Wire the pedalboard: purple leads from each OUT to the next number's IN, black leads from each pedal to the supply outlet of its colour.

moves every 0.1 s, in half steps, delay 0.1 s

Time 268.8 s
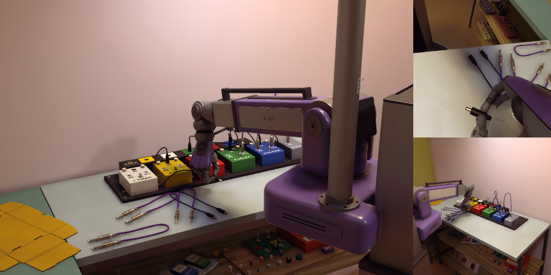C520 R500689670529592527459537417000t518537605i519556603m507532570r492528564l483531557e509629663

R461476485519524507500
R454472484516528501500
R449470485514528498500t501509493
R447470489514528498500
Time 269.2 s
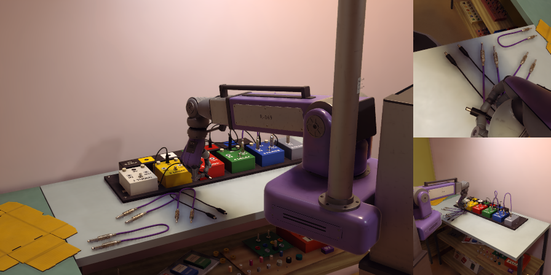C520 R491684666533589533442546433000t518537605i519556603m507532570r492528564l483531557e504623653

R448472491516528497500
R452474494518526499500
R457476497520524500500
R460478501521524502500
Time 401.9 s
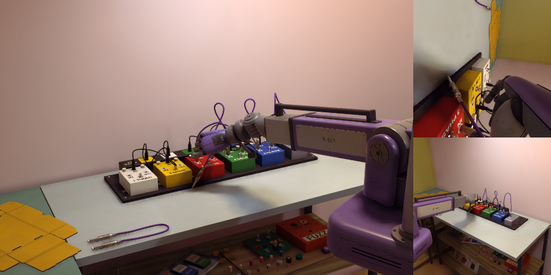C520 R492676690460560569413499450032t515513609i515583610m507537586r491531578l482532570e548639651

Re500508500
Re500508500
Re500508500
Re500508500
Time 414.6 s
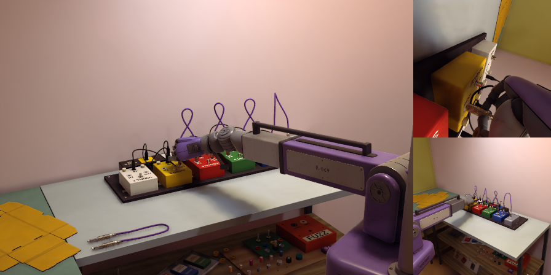C520 R470680698460543581411501455000t516537603i519557604m507532570r492529564l482531557e530652652

hold
R499516504
hold
hold
R499506504t505518490i505482486m500500501r500499500l501500502
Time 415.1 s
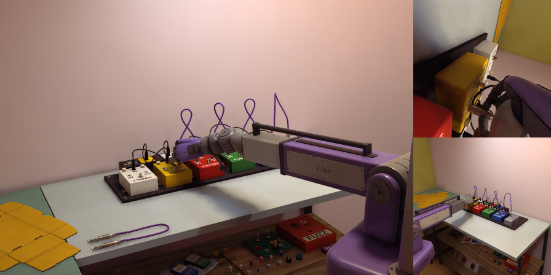C520 R470681698460543581410501456000t515537603i519557604m507532570r492529564l482531557e530653652

R499498504t504508496i502492494m500500503r500500504
R499498504t502496500i499505500m500502509r500501510l500501508
R499498504t501491502i499510502m500502510l500502512
Rt500490502i498511502
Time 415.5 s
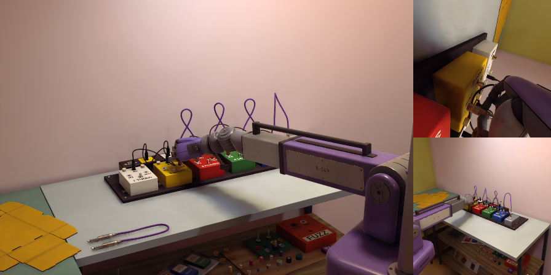C520 R470680698460543581411501455000t517534603i519561604m507534577r492529572l483531564e530652652

Rt501492503r499502505l500501507
R502496500t500497500i499502500m499501503r499501504
R502494498t500500499m499502504r499501504
R507486484i500499500m499502505r499502504
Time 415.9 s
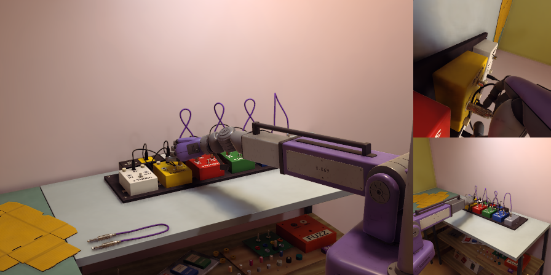C520 R470680698460542581411501455010t517527605i517569605m506535582r491530577l482532570e530652652

R515476469t500501499i500499500m500502505
R516468451492502501500m500501503r500501501
R508466442484504503500r500500499
R493472440474506505500
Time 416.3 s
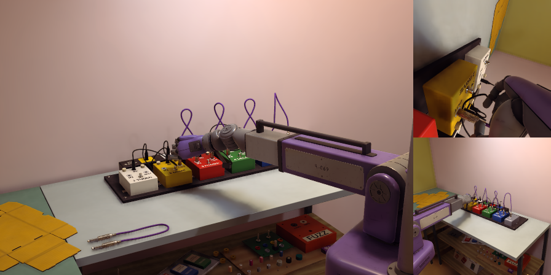C520 R472676691460545580410499456010t517528604i517568605m506536586r491532580l482532570e532649647

R480482443467506506500r500499498
R471488442463508507500
R469488442463510507500
R472488444463512507500
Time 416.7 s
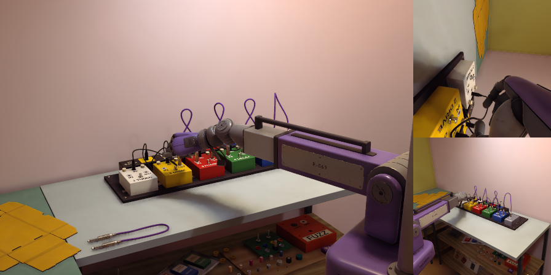C520 R467673677463562569408485464009t517528604i517568605m506536586r491531579l482532570e528642637

R472488444460512505500
R472488444462514505500
R470490444462514505500
R470492444462516505500
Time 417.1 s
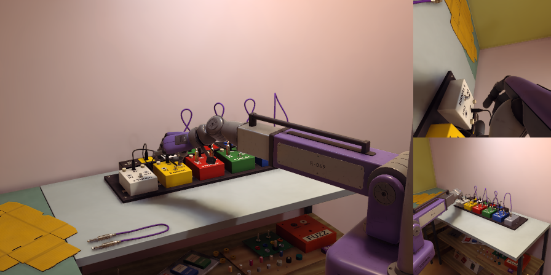C520 R462671667466576556406475476009t517528604i517568605m506536586r491531579l482532570e524638633

R472494446462516503500
R472496446464518502500
R472500446464518502500
R472502446466520502500
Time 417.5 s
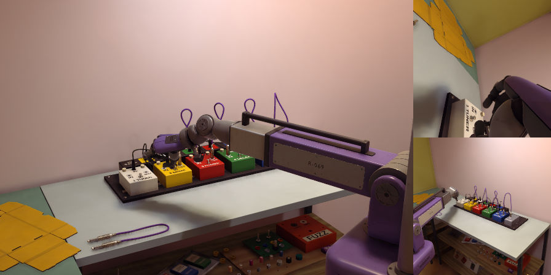C520 R455671654471588536405470497009t517528604i517568605m506536586r491531579l482532570e517635625

R472504446465520500500
R472506446465522500500
R472510448465522500500
R472512448467524500500
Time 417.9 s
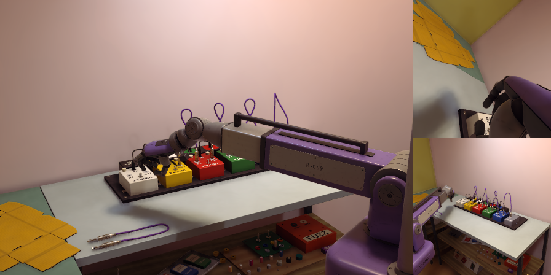C520 R449673643475595519406472518009t517528604i517568605m506536586r491531579l482532570e510634618

R475514450469526499500
R475516450469526499500
R475518452469526499500
R475520452471528499500
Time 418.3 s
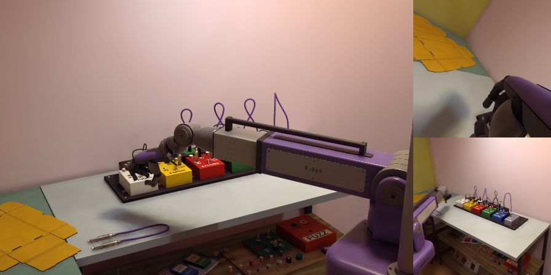C520 R444677632478597502411479540009t517528604i517568605m506536586r491531579l482532570e503635611

R475522450473530499500
R475524450473530499500
R477524451473530499500
R477524453476532500500
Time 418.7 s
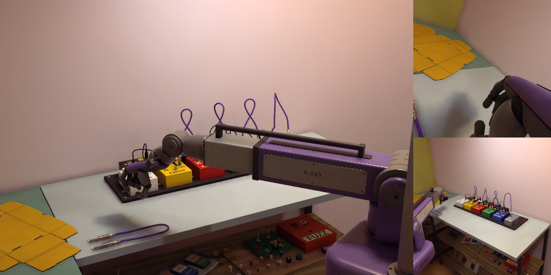C520 R438682621478597489421489561009t517528604i517568605m506536586r491531579l482532570e497637603

R477526451478534500500
R477528449478532502500
R477526449480532502500
R477526451482534503500
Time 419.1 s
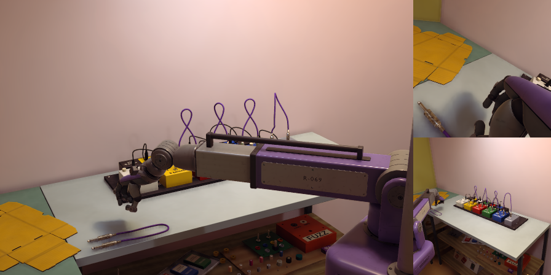C520 R433688611474594480438500578009t517528604i517568605m506536586r491531579l482532570e490641593

R477524451482534503500
R482522458484530503500
R488516468488522502500
R495508481494512501500
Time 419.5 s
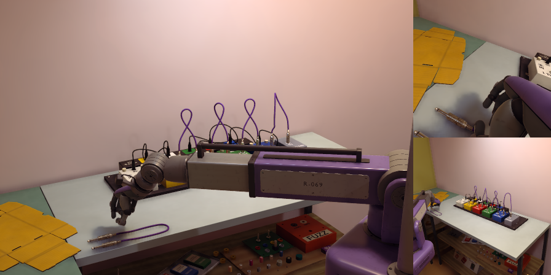C520 R429693602467591476455507589009t517528604i517568605m506536586r491531579l482532570e485645584

hold
hold
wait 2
R489512496
R478526490500502502500
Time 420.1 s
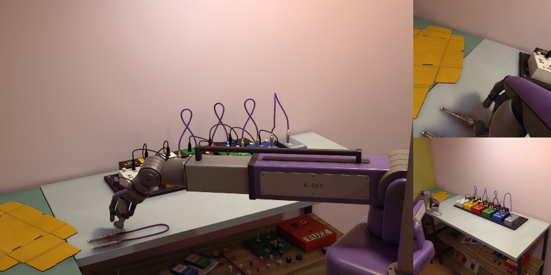C520 R429693601467591476457508590009t517528604i517568605m506536586r491531579l482532570e485645583

R478534488
R486532492
R493530497
R498526498
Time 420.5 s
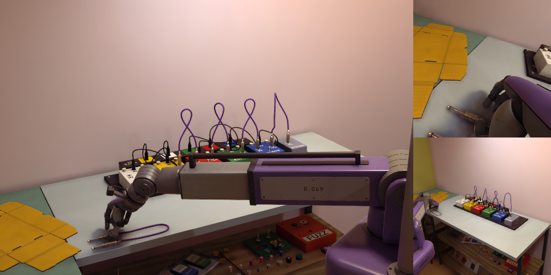C520 R424700599466591476458508590009t517528604i517568605m506536586r491531579l482532570e480652582

R502516500
hold
Rt500503500i500498501
Rt500505500i500497501
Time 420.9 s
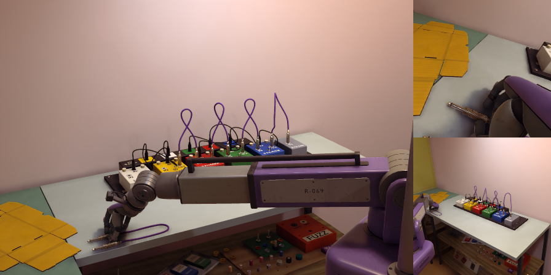C520 R424702599466591477457507590008t517528604i518567604m506536586r491531579l482532570e480653582

Ri500497501
Ri500496501
Rt500502500i500496500
Rt500502500i500496500
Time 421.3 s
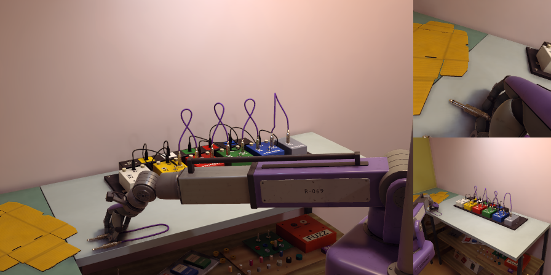C520 R424703599466591477457507590001t517533604i519562604m506536586r491531579l482532570e480654582

Rt500502500i500496500
Rt500503500i500496500
Rt500500499i500500501
Rt500503498i500498499m500499497r501499496l501500498
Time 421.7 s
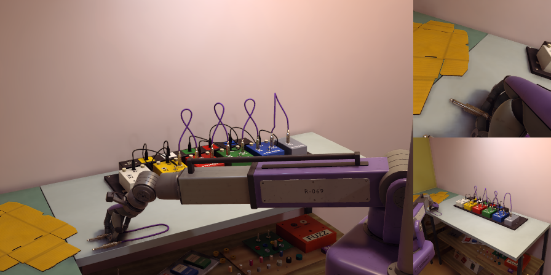C520 R424703599466591476458508590000t517534604i519558603m506536586r491531579l482532570e480654582

Rm500498496l501499496
Rt501504499i501497499m500498496r500499496
Rm500498496r500499496l501499496
Rt500503499m500498496r500499496l501499496
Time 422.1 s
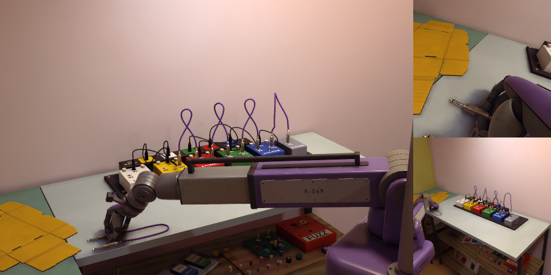C520 R424703599466591476458508590000t518536604i519558603m506535583r492530575l483531566e480654581

Rm500499496r500499496
R500498500t500504497i501495497m501499496r500499496l501500497
R500494500t501510494i502490494m501499496r500499496
R502486500t502515490i503484489m500499496r500499496
